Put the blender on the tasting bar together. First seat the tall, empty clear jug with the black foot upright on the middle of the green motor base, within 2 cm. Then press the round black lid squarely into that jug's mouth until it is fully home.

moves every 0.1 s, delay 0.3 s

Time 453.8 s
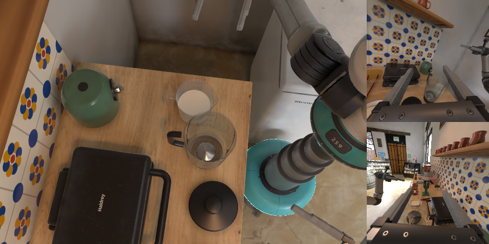C572 R519650351473507404404503528080e569704421 L546675256418507557551462577080e613735230

hold
R497506499502500500500
R493516496505499499500
R487528494510498498500
R482538492513498497497
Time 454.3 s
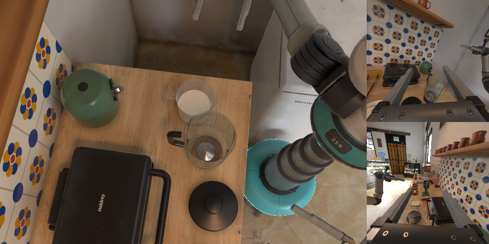C572 R519651351473508404404503528080e569704421 L546675256418507557551462577080e613735230

R479544490515497497500
R478548490517497497500
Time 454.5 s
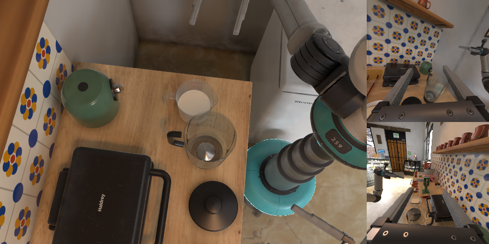C572 R517655350474513404404503527080e569703421 L546675256418507557551462577080e613735230

R477549491517497497500e488491499
R478548491517497497495e485489498
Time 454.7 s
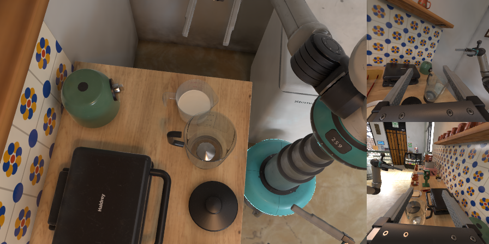C572 R513664348476523406403502525077e568702421 L546675256418507557551462577080e613735230

R478548491517498497500e484489497
R478548491517498497496
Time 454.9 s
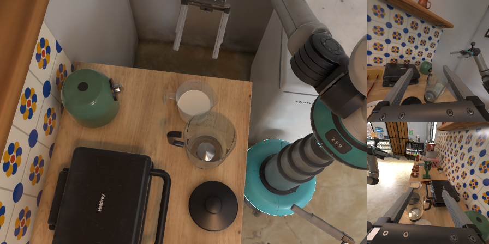C572 R508675346479536409403501523077e566699421 L546675256418507557551462577080e613735230

R478547491516498497500
R478548491516498497479
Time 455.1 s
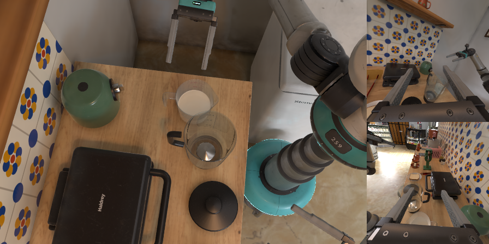C572 R503686344483548414402501520072e563697421 L546675256418507557551462577080e613735230

R482547489514498498500
R487546484512498498480
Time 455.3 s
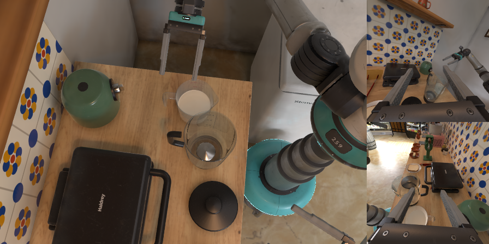C572 R498696342485559420402501518068e559695420 L546675256418507557551462577080e614735230

R493542479509499499500
R500535475505500500495
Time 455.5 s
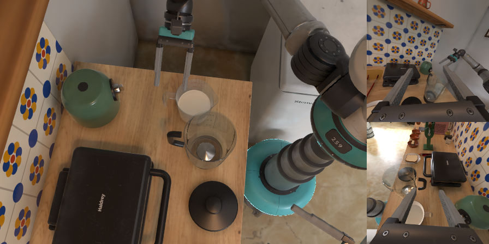C572 R493707339488568427401501517055e554691418 L546675256418507557551462577080e614735231

R505526477503500500500e491500495
R506517483502499500500e492501495
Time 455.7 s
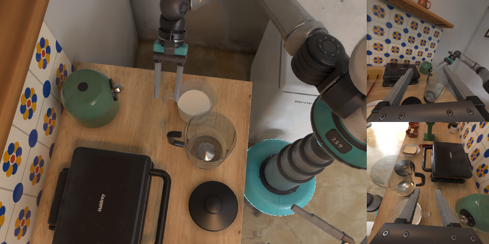C572 R491717335491574433401501515039e549689416 L546675256418507557551462577080e614735231

R503509490e495500497
R501502496e499501499
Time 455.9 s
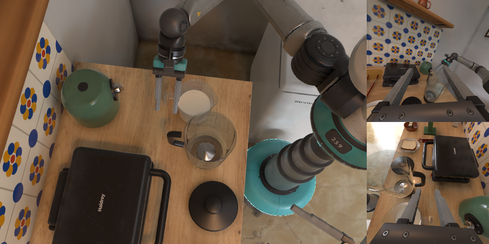C572 R491724330491576435401501515036e546688415 L546675256418507557551462577080e614735231

hold
hold
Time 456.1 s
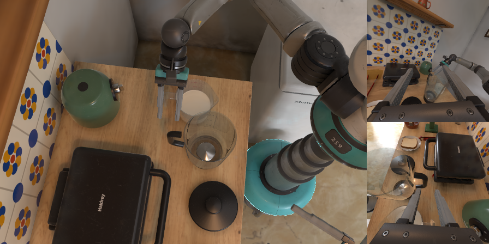C572 R492727326491577436401501514036e544689414 L546675256418507557551462577080e613736230

R500501499
R501507493500499501500
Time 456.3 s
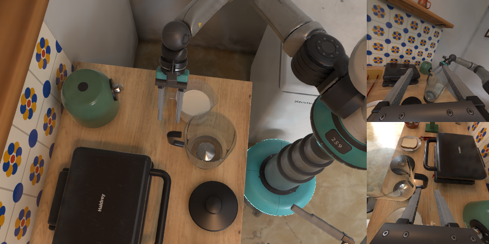C572 R493728326491577436401500514036e544689413 L546675256418507557551462577080e613735230

R502513487
R502518482500498500500
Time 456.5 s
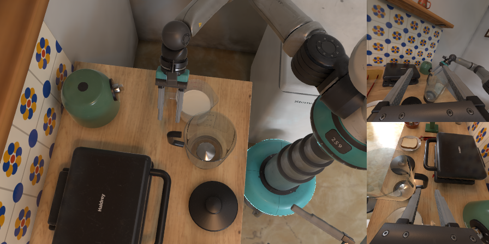C572 R493728326491577436401500514036e544689413 L546675256418507557551462577080e613735230

R502521480
R500520481500499500500
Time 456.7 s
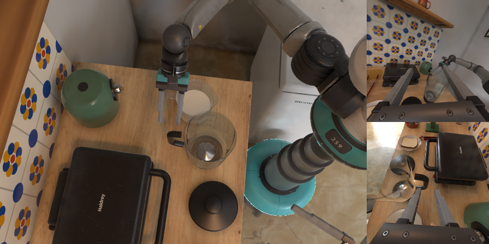C572 R493730324491576436401500513036e543689413 L546675256418507557551462577080e613735230

R499519484
R498517487
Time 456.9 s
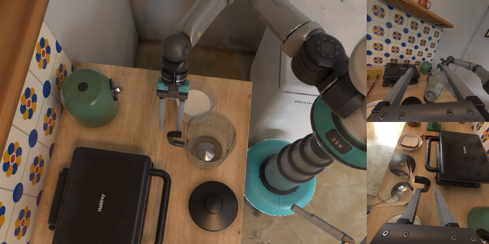C572 R493734320492576436401500512036e541688411 L546675256418507557551462577080e613735230

R499513489
R500507494
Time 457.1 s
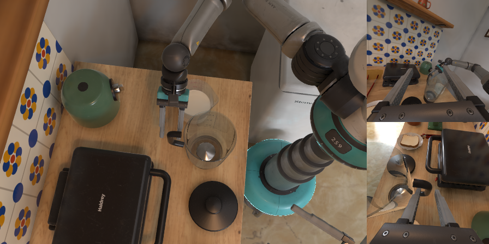C572 R493738316493577436401500511036e538688409 L546675256418507557551462577080e613735230

hold
R500500500
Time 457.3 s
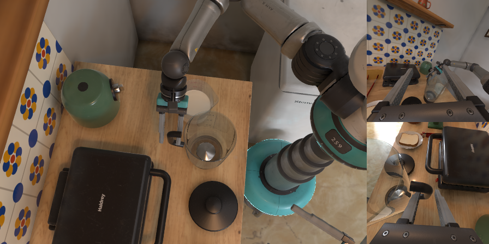C572 R493742313493577436401500511036e535688407 L546675256418507557551462577080e613735230

R500500500500500500464
hold
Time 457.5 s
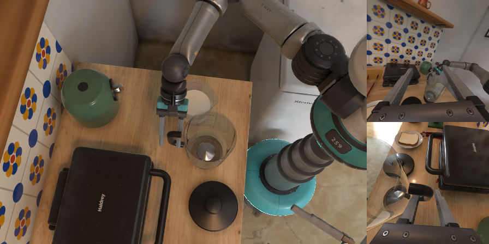C572 R493743312493577436401500511036e534688406 L546675256418507557551462577080e613735230

hold
hold
hold
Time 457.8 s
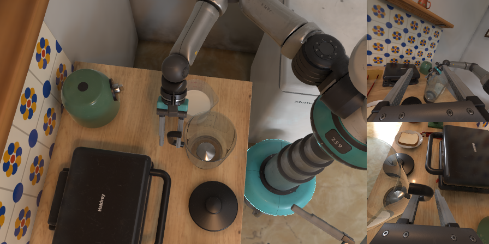C572 R493743312493576436401500511035e534688406 L546675256418507557551462577080e613735230

hold
hold
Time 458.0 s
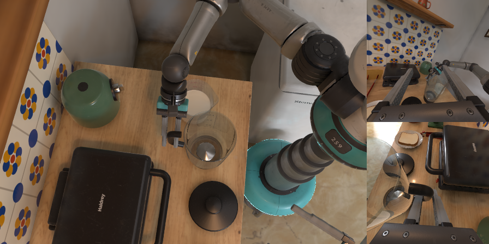C572 R493743312493577436401500511018e534688406 L546675256418507557551462577080e613735230

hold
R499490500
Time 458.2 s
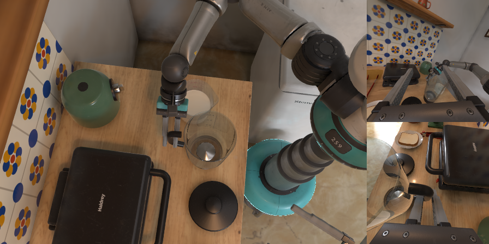C572 R493743312493577436401501511018e534688406 L546675256418507557551462577080e613735230

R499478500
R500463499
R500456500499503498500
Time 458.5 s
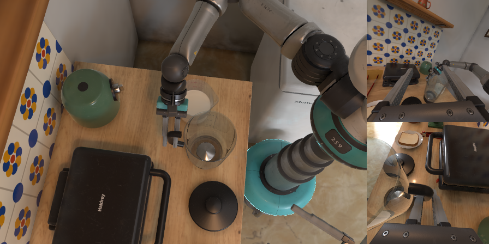C572 R493743312494577436401501511018e534688406 L546675256418507557551462577080e613735230

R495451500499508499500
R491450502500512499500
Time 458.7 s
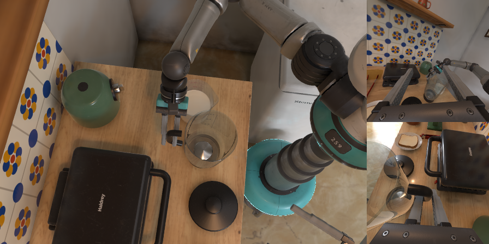C572 R493737312492577436401499511020e534688407 L546675256418507557551462577080e613735230

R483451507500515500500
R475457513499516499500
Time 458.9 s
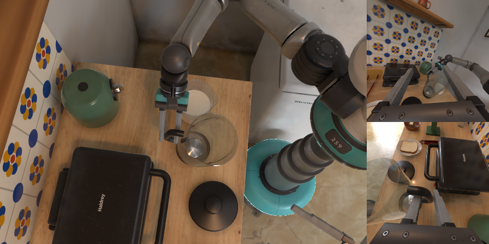C572 R492728312490577436401500514030e535687407 L546675256418507557551462577080e613735230

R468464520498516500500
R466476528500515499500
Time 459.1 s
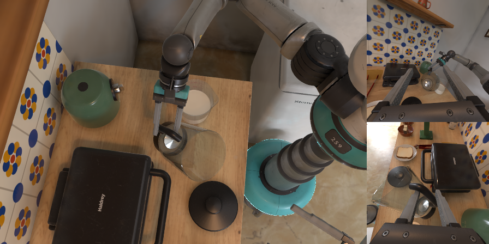C572 R490717313484577438403499524040e534686406 L546675256418507557551462577080e613735230

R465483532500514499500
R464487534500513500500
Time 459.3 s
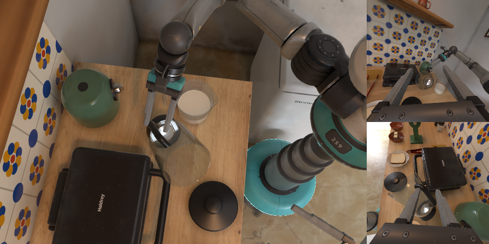C572 R483708316476576440407500536041e533685406 L546675256418507557551462577080e613735230

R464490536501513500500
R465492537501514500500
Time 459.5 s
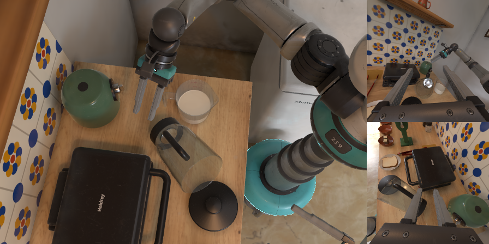C572 R476703323470577443411500546025e533684405 L546675256418507557551462577080e613735230

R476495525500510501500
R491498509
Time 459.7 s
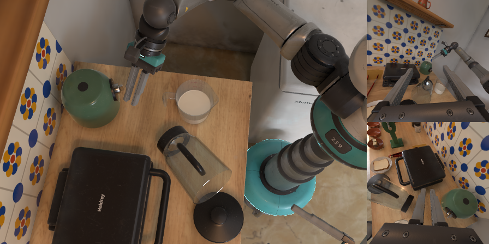C572 R468700331465576446416501555007e533684405 L546675256418507557551462577080e613735230

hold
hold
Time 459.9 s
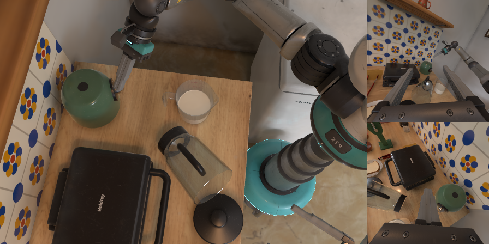C572 R460698338460577450422501563000e532683405 L546675256418507557551462577080e613735230

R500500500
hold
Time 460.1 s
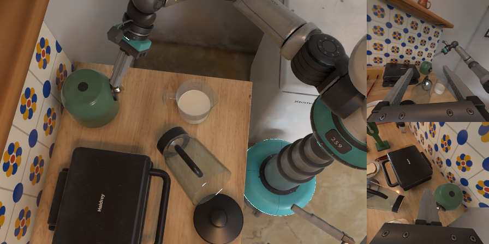C572 R459698339459576450423500564000e532683405 L546675256418507557551462577080e613735230

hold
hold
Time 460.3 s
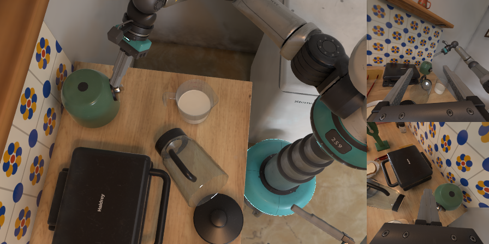C572 R459698339459576450423500564000e532683405 L546675256418507557551462577080e613735230

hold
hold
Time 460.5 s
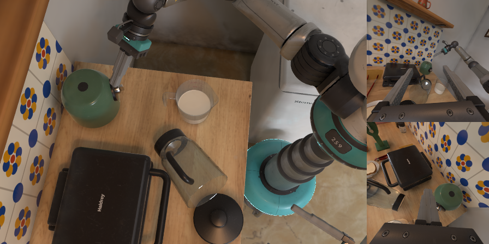C572 R459698339459576450423500564000e532683405 L546675256418507557551462577080e613735230

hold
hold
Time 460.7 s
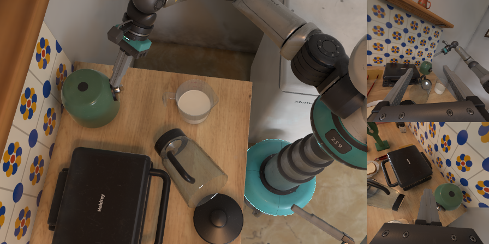C572 R459698339459576450423500564000e532683405 L546675256418507557551462577080e613735230

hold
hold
